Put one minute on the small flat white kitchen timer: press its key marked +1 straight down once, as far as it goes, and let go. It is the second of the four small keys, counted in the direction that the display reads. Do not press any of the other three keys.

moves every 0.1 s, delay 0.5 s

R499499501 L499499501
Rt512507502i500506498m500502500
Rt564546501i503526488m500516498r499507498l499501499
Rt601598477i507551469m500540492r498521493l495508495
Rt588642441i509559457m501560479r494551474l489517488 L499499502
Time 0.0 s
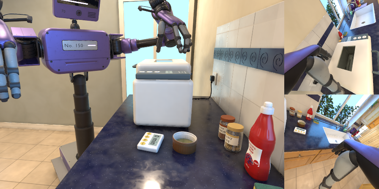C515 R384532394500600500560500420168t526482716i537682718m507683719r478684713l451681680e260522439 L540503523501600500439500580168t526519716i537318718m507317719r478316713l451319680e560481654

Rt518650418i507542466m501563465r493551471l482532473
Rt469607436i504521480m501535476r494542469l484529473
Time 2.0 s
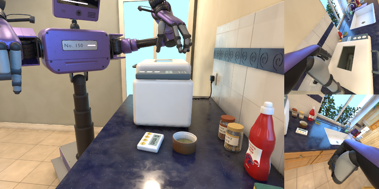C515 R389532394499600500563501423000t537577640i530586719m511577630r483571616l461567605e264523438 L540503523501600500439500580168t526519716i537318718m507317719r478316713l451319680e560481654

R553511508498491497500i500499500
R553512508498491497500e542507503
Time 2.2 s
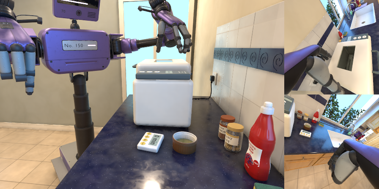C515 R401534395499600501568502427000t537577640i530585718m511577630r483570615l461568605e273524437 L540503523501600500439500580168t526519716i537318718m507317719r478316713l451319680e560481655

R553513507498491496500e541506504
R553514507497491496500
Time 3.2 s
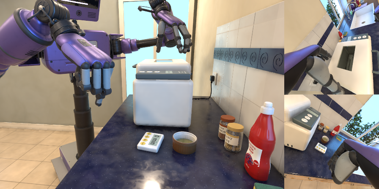C515 R458548401496600502591504458000t537577640i530583718m511577630r483570615l461568605e320525438 L540503523501600500439500579168t526519716i537318718m507317719r478316713l451319680e560481654

R534519505497495495500
R528517505497496496500
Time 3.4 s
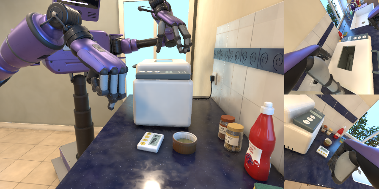C515 R470552402496600503594504465000t537577640i530583718m511577630r483570615l461568605e330525440 L540503523501600500439500579168t526519716i537318718m507317719r478316713l451319680e560481654

R523515504497496496500
R518512504497497496500
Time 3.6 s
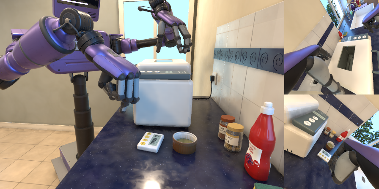C515 R480557403496600503596505473000t537577640i530583718m511577630r483570615l461568605e340524443 L540503523501600500439500579168t526519716i537318718m507317719r478316713l451319680e560481654

R511509503498498496500
R506507502
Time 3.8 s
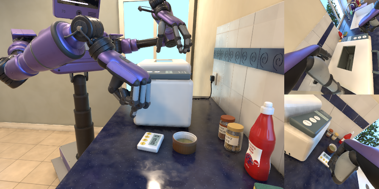C515 R489562404496600503598504479000t537577640i530583718m511577630r483570615l461568605e348523447 L540504523501600500439500579168t526519716i537318718m507317719r478316713l451319680e560481654

R503503501
R501501502499500498500
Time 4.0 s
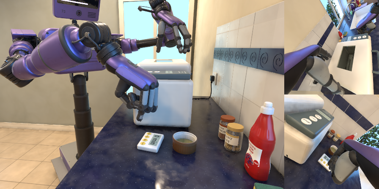C515 R495566405497600502598504483000t537577640i530583718m511577630r483570615l461568605e354523450 L540503523501600500439500580168t526519716i537318718m507317719r478316713l451319680e560481654

hold
hold
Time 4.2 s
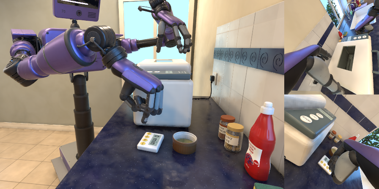C515 R499568405498600501599502485000t537577640i530583718m511577630r483570615l461568605e358523452 L541504523500600500439500580168t526519716i537318718m507317719r478316713l451319680e560481654

hold
R499498501500500500500
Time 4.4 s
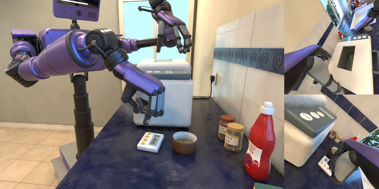C515 R500570405499600501599501486000t537577640i530583718m511577630r483570615l461568605e359524453 L540503523500600500439500580168t526519716i537318718m507317719r478316713l451319680e560481654

hold
hold
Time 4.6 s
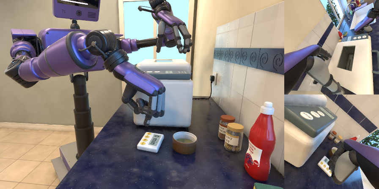C515 R501570405500600500599500486000t537577640i530583718m511577630r483570615l461568605e359524453 L540503523500600500439500580168t526519716i537318718m507317719r478316713l451319680e560481654

hold
hold
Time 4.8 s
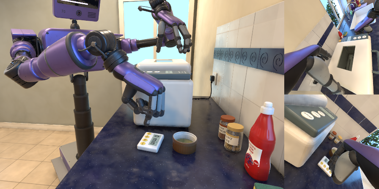C515 R501570405500600500599500486000t537577640i530583718m511577630r483570615l461568605e358525453 L540503523500600500439500580168t526519716i537318718m507317719r478316713l451319680e560481654

R498497502
hold
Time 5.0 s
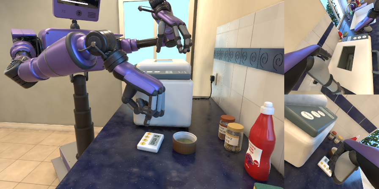C515 R501570405500600500599500486000t537577640i530583718m511577630r483570615l461568605e358525453 L540503523500600500439500580168t526519716i537318718m507317719r478316713l451319680e560481654

hold
hold
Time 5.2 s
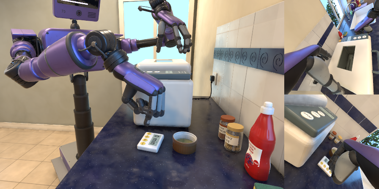C515 R501570405500600500599500486000t537577640i530583718m511577630r483570615l461568605e358525453 L540503523500600500439500580168t526519716i537318718m507317719r478316713l451319680e560481654

hold
R499507502
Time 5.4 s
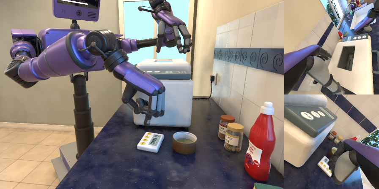C515 R501570405500600500599500486000t537577640i530583718m511577630r483570615l461568605e358525453 L540503523500600500439500580168t526519716i537318718m507317719r478316713l451319680e560481654

R499515502e512500508
R499521502e512502508
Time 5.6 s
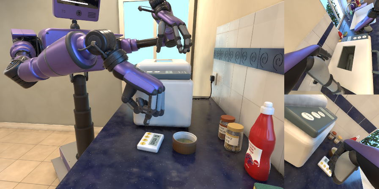C515 R501570405500600500599500486000t537577640i530583718m511577630r483570615l461568605e358525452 L540503523500600500439500580168t526519716i537318718m507317719r478316713l451319680e560481654

R499519501
R498516501
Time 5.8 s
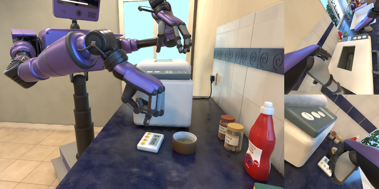C515 R501570405500600500599500486000t537577640i530583718m511577630r483570615l461568605e358525452 L540503523500600500439500580168t526519716i537318718m507317719r478316713l451319680e560481654

R499511501
R499508501
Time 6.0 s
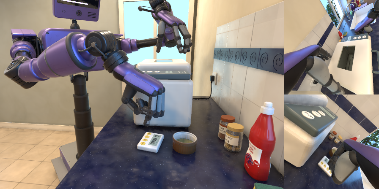C515 R501572405500600500599500486000t537577640i530583718m511577630r483570615l461568605e358525453 L540503523500600500439500580168t526519716i537318718m507317719r478316713l451319680e560481654

R499508502
R499505502
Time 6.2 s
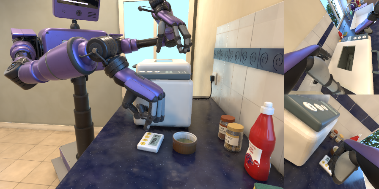C515 R501577405499600500599501486000t537577640i530583718m511577630r483570615l461568605e358527453 L540503523500600500439500580168t526519716i537318718m507317719r478316713l451319680e560481655

R498503502i500502500
R498499502
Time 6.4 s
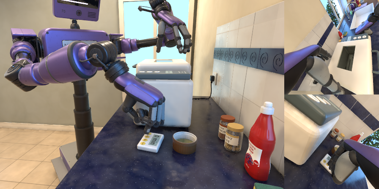C515 R501580405500600500599500486000t537577640i530583718m511577630r483570615l461568605e357529453 L540504523500600500439500580168t526519716i537318718m507317719r478316713l451319680e560481654

R498491502i500502501
R498478501i499504501
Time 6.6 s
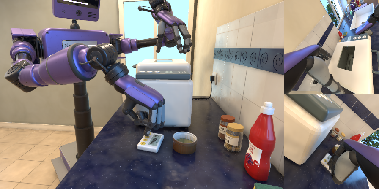C515 R501582405500600500599500486000t537577640i530583718m511577630r483570615l461568605e357530453 L540503523500600500439500580168t526519716i537318718m507317719r478316713l451319680e560481654

R497466501
R492458501i499503501
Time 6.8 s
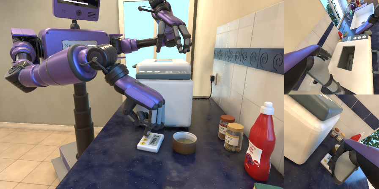C515 R501582405500600500599500486000t537577640i530582718m511577630r483570615l461568605e357530454 L540503523500600500439500580168t526519716i537318718m507317719r478316713l451319680e560481654

R488454500
R480454498
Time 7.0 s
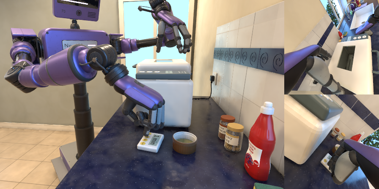C515 R501582405500600500599500486000t537576641i531581717m511577630r483570615l461568605e357531453 L540504523500600500439500580168t526519716i537318718m507317719r478316713l451319680e560481655

R474458498e497477493
R471467498
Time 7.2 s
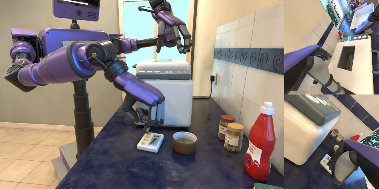C515 R501577405501600500599499486000t537577641i531581717m511577630r483570615l461568605e357529453 L540504523500600501439500580168t526519716i537318718m507317719r478316713l451319680e560481654

R473476497
R479487498
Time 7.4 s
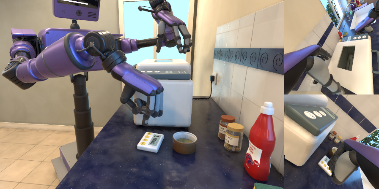C515 R499568405501600499599499486000t537577641i530582717m511577630r483570615l461568605e356526452 L540503523500600500439500580168t526519716i537318718m507317719r478316713l451319680e560481654

R486494498
R493498499
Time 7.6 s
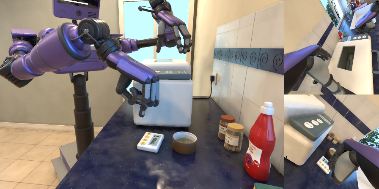C515 R494559405501600499599499486000t537577640i530584718m511577630r483570615l461568605e353523449 L540504523500600501439500580168t526519716i537318718m507317719r478316713l451319680e560481654

R497499500
hold
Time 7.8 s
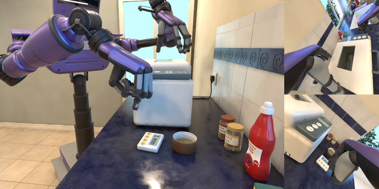C515 R488552404502600498599498486000t537577640i530584718m511577630r483570615l461568605e348521446 L540503523500600500439500580168t526519716i537318718m507317719r478316713l451319680e560481654

hold
Rt500501504i499505502m500500502
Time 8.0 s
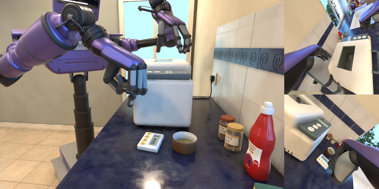C515 R484550404502600499599498486000t537577640i530584718m511577630r483570615l461568605e344521444 L540503523500600500439500580168t526519716i537318718m507317719r478316713l451319680e560481654

Rt498498531i498529507m499501517r500498509l501499502
Rt494469567i500554508m497522558r498503545l502495525
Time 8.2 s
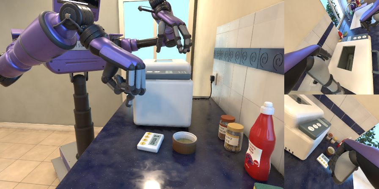C515 R483550404501600500599499486000t537577640i530584718m511577630r483570615l461568605e343521444 L540503523500600500439500580168t526519716i537318718m507317719r478316713l451319680e560481654

Rt492428571i505583500m496574582r496549588l498517567
Rt492411543i505561497m497598567r496598585l490574581
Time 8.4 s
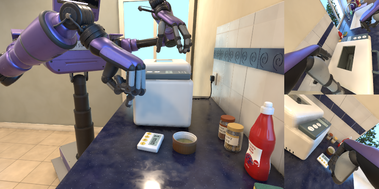C515 R483550404500600500599500486000t537577640i530584718m511577630r483570615l461568605e344520444 L540503523500600500439500580168t526519716i537318718m507317719r478316713l451319680e560481654

Rt496441512i507542493m499584529r498598549l488612549
Rt498472497i504517495m501535504r499567509l493592508
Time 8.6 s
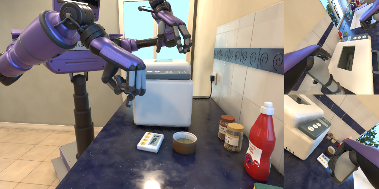C515 R483550404500600500599500486000t537577643i530586719m511576631r483570616l461568605e344520444 L540503523500600500439500580168t526519716i537318718m507317719r478316713l451319680e560481654

Rt499489497m500513499r500527498l500538492
Ri501503499r500513498l501511495
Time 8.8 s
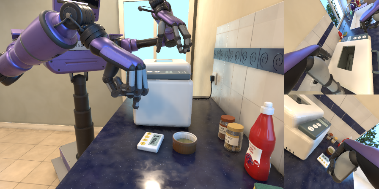C515 R483550404500600500599500486014t533564692i529624726m509584671r481568645l463562620e344520444 L540503523500600500439500580168t526519716i537318718m507317719r478316713l451319680e560481654

Rt500496499r500505499l500506497
Rl499505498
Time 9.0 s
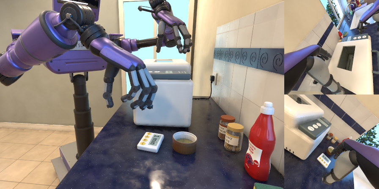C515 R483550404500600500599500486139t527499720i533670721m506659719r479638713l456609687e344520444 L540503523500600500439500580168t526519716i537318718m507317719r478316713l451319680e560481654

Rl499504498
hold
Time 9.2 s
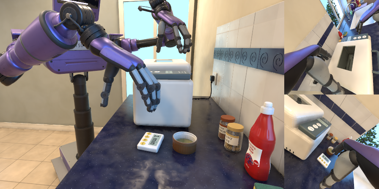C515 R483550404500600500599500486165t527487718i536678719m507679720r478676714l451673684e344520444 L540503523500600500439500580168t526519716i537318718m507317719r478316713l451319680e560481654

hold
hold
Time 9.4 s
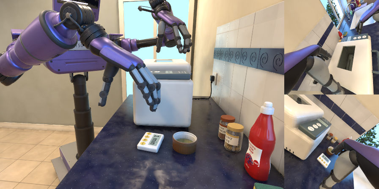C515 R483550404500600500599500486168t526482716i536677720m507682719r478683713l452675683e344520444 L540503523500600500439500580168t526519716i537318718m507317719r478316713l451319680e560481654

hold
hold
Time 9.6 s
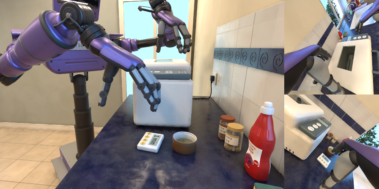C515 R483550404500600500599500486168t526482716i537680719m507683719r478684713l451679681e344520444 L540503523500600500439500580168t526519716i537318718m507317719r478316713l451319680e560481654

hold
hold
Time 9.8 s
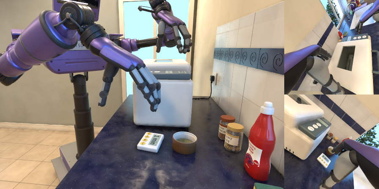C515 R483550404500600500599500486168t526482716i537680719m507683719r478684713l451681680e344520444 L540503523500600500439500580168t526519716i537318718m507317719r478316713l451319680e560481654

hold
hold
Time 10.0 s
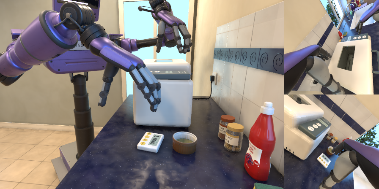C515 R483550404500600500599500486168t526482716i537680719m507683719r478684713l451681680e344520444 L540503523500600500439500580168t526519716i537318718m507317719r478316713l451319680e560481654

hold
hold
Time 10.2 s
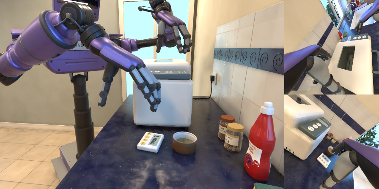C515 R483550404500600500599500486168t526482716i537680719m507683719r478684713l451681680e344520444 L540503523500600500439500580168t526519716i537318718m507317719r478316713l451319680e560481654

hold
hold
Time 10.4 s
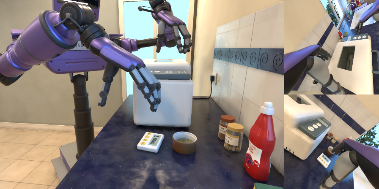C515 R483550404500600500599500486168t526482716i537680719m507683719r478684713l451681680e344520444 L540503523500600500439500580168t526519716i537318718m507317719r478316713l451319680e560481654

hold
hold
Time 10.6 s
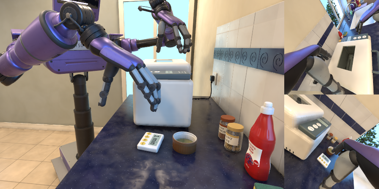C515 R483550404500600500599500486168t526482716i537680719m507683719r478684713l451681680e344520444 L540503523500600500439500580168t526519716i537318718m507317719r478316713l451319680e560481654

done
